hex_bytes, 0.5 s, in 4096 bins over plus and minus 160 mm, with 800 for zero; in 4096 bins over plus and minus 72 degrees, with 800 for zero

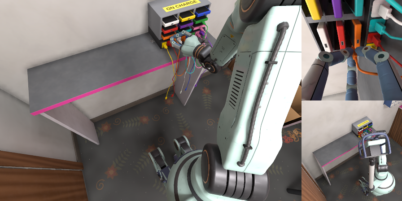R 121 454 597, -57 18 80, -35 83 -44, 4, tips 0 -5 146, 9 10 147, -10 6 147. Base. Head -25 62. Camera 1389, 0 88 47, 100 0 0

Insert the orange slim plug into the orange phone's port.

8B28598487FF7DE7D1FFF800800800800800800800800800800800800800800
